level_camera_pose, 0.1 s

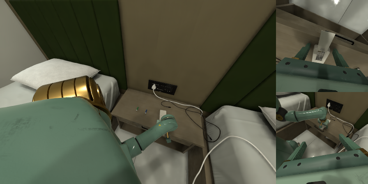R 255 392 -48, -23 52 83, 88 -26 41, 110. L 183 663 312, 7 94 34, -98 0 22, 75. Camera 680, 0 69 72, 100 0 0
R564598238477552583588474541110 L546666328507594534402500522075

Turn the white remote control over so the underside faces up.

L546662328507594533403498525075
